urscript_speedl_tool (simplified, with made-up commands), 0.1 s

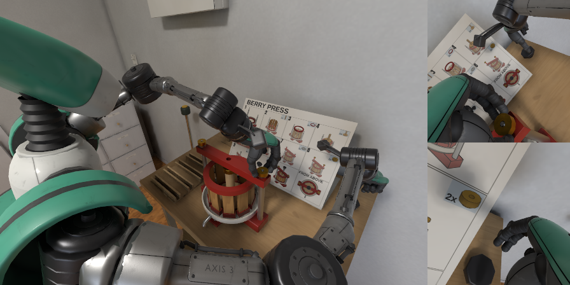R 397 507 427, 0 100 0, 88 0 48, 60, tips 15 9 124, 24 84 125, 7 84 126, -10 41 66, -22 39 59. L 94 345 385, 0 100 0, -89 0 -46, 26, tips 15 -24 125, 24 -65 125, 6 -65 125, -10 -40 66, -21 -39 59. Base. Camera 580, -5 54 84, 100 10 0

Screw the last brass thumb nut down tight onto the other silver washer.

right: speedl(in_tool([0.000, 0.000, 0.000, 0.00, 0.00, 0.00]), a=5)
right: rq_move(94)
right: set_thumb([0.000, 0.000, 0.000])
right: set_index([0.000, 0.000, 0.000])
right: set_middle([0.000, 0.000, 0.000])
right: set_ring([0.000, 0.000, 0.000])
right: set_little([0.000, 0.000, 0.000])
left: speedl(in_tool([0.000, 0.000, 0.000, 0.00, 0.00, 0.00]), a=5)
left: rq_move(198)
left: set_thumb([0.000, 0.000, 0.000])
left: set_index([0.000, 0.011, 0.000])
left: set_middle([0.000, 0.011, 0.000])
left: set_ring([0.000, 0.000, 0.000])
left: set_little([0.000, 0.000, 0.000])
set_base([0.000, 0.000, 0.00])
